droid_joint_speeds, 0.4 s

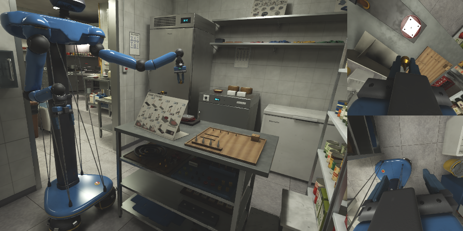R joints 0 -31 140 0 -100 -4, 268 -215 963, 15 0 -99, 8 -100 1, 94. L joints 29 67 49 0 -109 83, 673 545 1227, 12 6 -99, 92 37 13, 25. Torso joints 780. Base. Camera 1425 -918 1383, -46 85 -26, 87 49 5

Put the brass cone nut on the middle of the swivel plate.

[0.00, -0.01, 0.00, 0.00, 0.00, 0.00, 0.00, 0.00, -0.01, 0.02, 0.00, -0.01, 0.00, 1.00, 0.000, -0.051, 0.227, -0.211]
